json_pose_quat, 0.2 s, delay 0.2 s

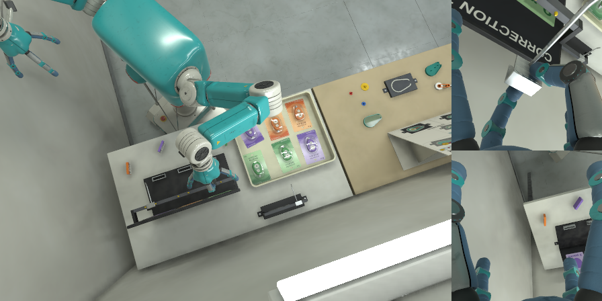R 332 -68 497, 0 0 -100, 0 100 0, 126, tips 0 -73 123, 72 0 123, 0 72 123, -72 0 123. L 255 562 397, 17 40 -90, -61 -68 -42, 11, tips 0 13 122, 76 0 122, 0 -11 121, -75 0 122. Base. Camera 243 604 1201, -11 -10 -99, -67 74 0
{"right": {"position": [0.332, -0.068, 0.497], "rotation": [0.000, 0.002, 1.000, -0.002], "gripper": 0.126, "thumb": [0.000, -0.073, 0.123], "index": [0.072, 0.000, 0.123], "middle": [0.000, 0.072, 0.123], "ring": [-0.072, 0.000, 0.123]}, "left": {"position": [0.255, 0.562, 0.397], "rotation": [0.222, -0.916, 0.335, -0.013], "gripper": 0.011, "thumb": [0.000, 0.013, 0.122], "index": [0.076, 0.000, 0.122], "middle": [0.000, -0.011, 0.121], "ring": [-0.075, 0.000, 0.122]}, "base": [0.000, 0.000, 0.000]}

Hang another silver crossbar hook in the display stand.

{"right": {"position": [0.332, -0.069, 0.497]}, "left": {"position": [0.309, 0.522, 0.325], "rotation": [0.251, -0.900, 0.355, -0.030], "gripper": 0.000, "thumb": [0.000, -0.016, 0.098], "index": [0.075, 0.000, 0.122], "middle": [0.000, 0.022, 0.093], "ring": [-0.076, 0.000, 0.122]}}
